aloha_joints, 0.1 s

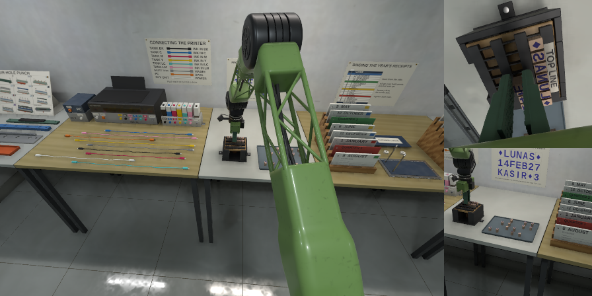R joints -13 49 91 0 40 -77, 921 197 94, 0 0 -100, 100 0 0, 13. Torso joints 643. Base. Camera 25 201 794, 76 5 -64, 7 -100 0
[-0.226, 0.858, 1.589, -0.005, 0.692, -1.337, 0.12, 0.643, 0.000, 0.000, 0.000]

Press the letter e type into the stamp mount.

[-0.226, 0.869, 1.592, -0.005, 0.677, -1.337, 0.00, 0.643, 0.000, 0.000, 0.000]
